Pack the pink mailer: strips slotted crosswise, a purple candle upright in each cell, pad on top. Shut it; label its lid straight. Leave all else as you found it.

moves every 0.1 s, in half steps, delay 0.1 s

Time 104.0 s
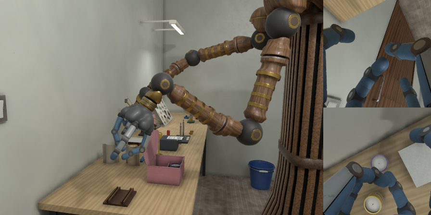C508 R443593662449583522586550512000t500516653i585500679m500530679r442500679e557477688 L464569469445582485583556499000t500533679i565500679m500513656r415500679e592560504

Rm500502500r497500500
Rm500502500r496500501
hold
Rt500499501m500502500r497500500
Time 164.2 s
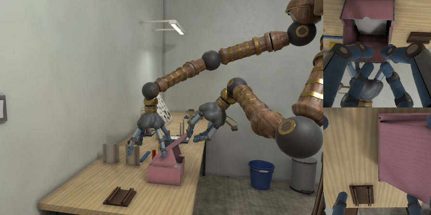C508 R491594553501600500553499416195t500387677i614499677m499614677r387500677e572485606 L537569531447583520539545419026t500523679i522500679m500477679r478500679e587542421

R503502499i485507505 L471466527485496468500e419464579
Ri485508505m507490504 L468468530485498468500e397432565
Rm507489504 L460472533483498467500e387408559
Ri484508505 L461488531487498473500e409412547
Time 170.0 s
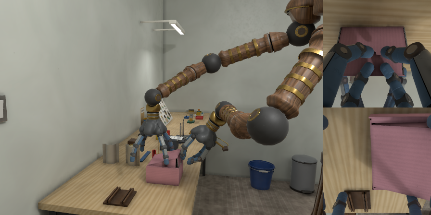C508 R493601552500600499554499416195t500387677i614500677m499613677r387500677e573488606 L534597539446583511543539418027t500523679i523500679m499477679r476498679e576536427

Ri478517505m518484503 L489428506498500490500e470478516
R505502498i478517506m518483504 L475446513498500490500r501501500
Rm518483504 L457472519
L446492525
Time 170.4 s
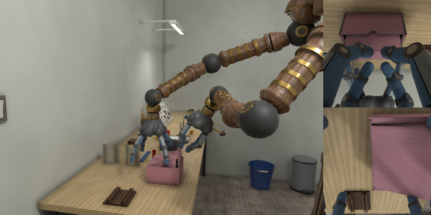C508 R493601551500600500554500416195t500387677i614500677m500614676r387500677e573488605 L528586542452587510546535418026t500523679i523500679m500477679r477500679e571532431

L442500526
Ri477517506 L448504520
Rm517482505 L464512513e486488514
L480514507
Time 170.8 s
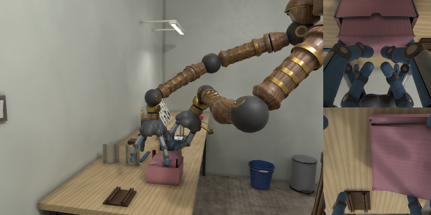C508 R493601551500600500554500416195t500387677i614500677m500614676r387500677e573488605 L518587546452587510546534418026t500523679i523500679m500477679r477500679e568530436

Rm517481505
L501500498
Ri476517506
Rm518480505
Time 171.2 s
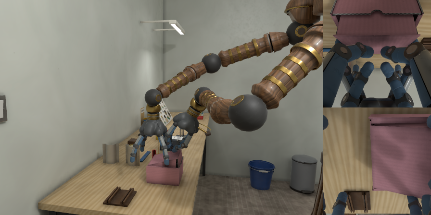C508 R493601551500600500554500416195t500387677i614500677m500614676r387500677e573488606 L516589546451587510546535418026t500523679i523500679m500477679r477500679e567529436

Rt500496498i481517504m517485503r496500498
Rt500490494i489517501m517492500r490500494
Rt500484490i497516496m516501495r485500490
Rt500486490i502515494m514504493r487500490
Rt500492494i502512494m511503494
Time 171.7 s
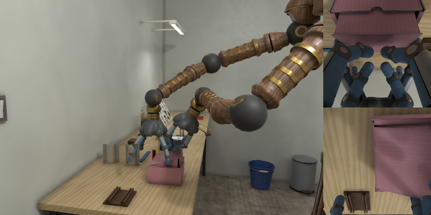C508 R493602551500600500555500416195t500372668i619506671m507623669r374500669e573488605 L516589546451587510546535418026t500523679i523500679m500477679r477500679e567529436

Ri502510496m510501496 L502498501
Ri501505498m504500498r498500499
Rt500501500i501502499m502500499
Ri502501499m500501499
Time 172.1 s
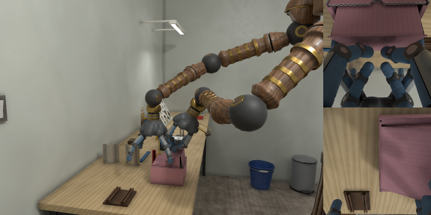C508 R493602551500600500555500416195t500370665i624509667m510625666r370500666e573488606 L516589546451587510545535418026t500523679i523500679m500477679r477500679e567529436

Ri503500499m499502499
Ri504499499m498503499 L503504499
Ri504497499m497503499 L505518498
R499492502i503495500m497503499 L510532498
R492476503i502493500m494503499 L512538498
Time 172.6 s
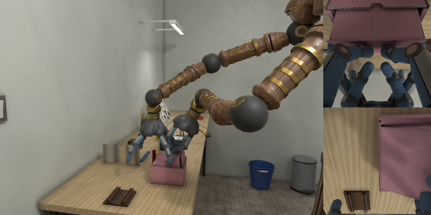C508 R493601551500600500555500416195t500371665i629506665m507628666r370500666e573488606 L517592546451587510546535418025t500522679i522500679m500477679r477500679e568531436

R482456508i501494500m494502500 L512538498
R470440516m495501500 L510534498
R464434528 L509528499
R460434544e489468495 L507522499
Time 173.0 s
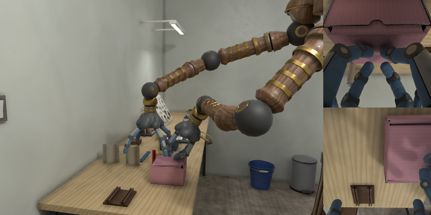C508 R488592554500600500555500416195t500370665i630500666m501630665r370500666e572485606 L518599546451587510546535418024t500521678i522500679m500477679r477500679e571533436

R469442559e493470506 L506516500t500502501
R489450573e505476530 L504512500t500503501
R512460581e517482553 L504508500
R526466584e523484564 Li501500500
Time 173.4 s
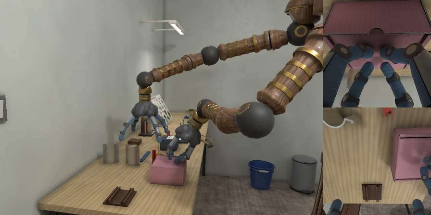C508 R483580567500600500555500416195t500370665i630500666m500630665r370500666e571478611 L519602546451587510545535418023t500520678i522500679m500477679r477500679e572534436

R532472585e529484566 L502504501t500505502
R533472583e530486562 Li502501501
R532472580e531488556 Lt500506503
R531474578e532486552 Lt500507503i503501501
